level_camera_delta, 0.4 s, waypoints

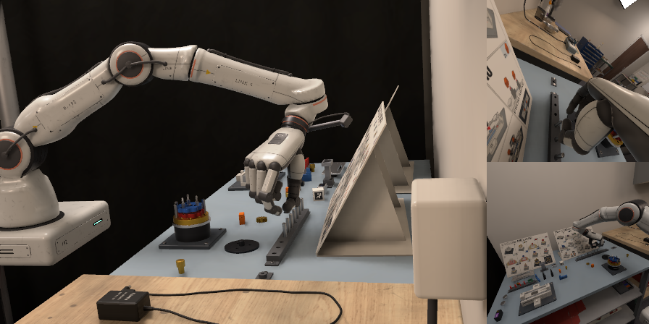R 50 357 1213, -8 99 -9, -64 -13 -76, 3, tips 24 49 155, 25 85 157, 9 62 105, -14 57 94, -30 56 84. Base. Camera 424, -2 19 98, 100 9 0

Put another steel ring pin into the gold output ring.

R504516498500500498501t500499500i500499500m500500500r500501499l500500500 B500500500
